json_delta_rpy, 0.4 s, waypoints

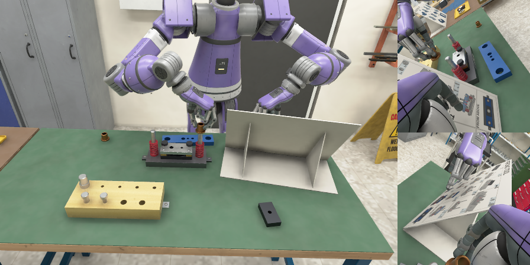R 378 -143 172, 1 0 -100, 28 96 0, 17, tips 15 29 124, 24 59 126, 6 61 125, -10 43 55. L 340 100 143, 0 0 -100, -9 100 0, 52, tips 15 -1 125, 15 -92 126, 7 -44 75, -10 -41 66. Base. Camera 1119 -285 632, -82 15 -55, 16 99 3

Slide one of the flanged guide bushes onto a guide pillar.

{"right": {"position": {"x": -24.0, "y": 2.6, "z": -11.7}, "rotation": {"roll": 0.1, "pitch": 0.5, "yaw": 6.2}, "grip": 0.02, "thumb": {"thumb_x": 1.1, "thumb_y": 12.0, "thumb_z": -2.9}, "index": {"index_x": -1.4, "index_y": -7.2, "index_z": -2.3}, "middle": {"middle_x": -0.1, "middle_y": -5.1, "middle_z": -2.0}, "ring": {"ring_x": 0.0, "ring_y": 0.0, "ring_z": -0.1}}, "left": {"position": {"x": 0.1, "y": 0.1, "z": 0.0}, "rotation": {"roll": 0.1, "pitch": -0.1, "yaw": 0.1}, "thumb": {"thumb_x": 0.0, "thumb_y": 0.2, "thumb_z": 0.0}, "index": {"index_x": -0.2, "index_y": 0.0, "index_z": 0.1}, "middle": {"middle_x": 0.0, "middle_y": 0.0, "middle_z": 0.1}, "ring": {"ring_x": 0.0, "ring_y": 0.0, "ring_z": -0.3}}}
